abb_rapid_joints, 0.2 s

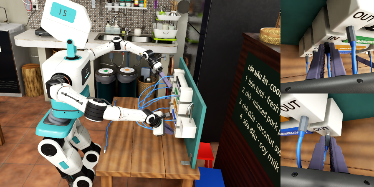R joints 92 42 -115 83 -80 19 -135, 662 -149 72, 56 49 -66, 3 -82 -57, 12. L joints 108 44 -107 89 -84 38 -121, 658 142 233, 60 -44 -67, 2 -82 57, 12. Torso joints 310. Base. Camera 494 -1317 885, -2 90 -44, 100 4 4
T_ROB_R: MoveAbsJ [92.4,42.0,-114.8,82.6,-80.4,19.2,-135.2], vmax, fine, tool0;
T_ROB_R: g_MoveTo 11.9;
T_ROB_L: MoveAbsJ [108.2,44.4,-107.4,89.5,-84.2,38.3,-120.5], vmax, fine, tool0;
T_ROB_L: g_MoveTo 12.0;
Set_torso [309.7];
Set_base [0.0,0.0,0.0];

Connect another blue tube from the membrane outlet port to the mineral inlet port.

T_ROB_R: MoveAbsJ [91.9,40.5,-114.7,79.7,-81.3,17.3,-134.3], vmax, fine, tool0;
T_ROB_R: g_MoveTo 0.0;
T_ROB_L: MoveAbsJ [107.6,44.0,-107.3,88.5,-85.4,37.2,-120.2], vmax, fine, tool0;
T_ROB_L: g_MoveTo 0.0;
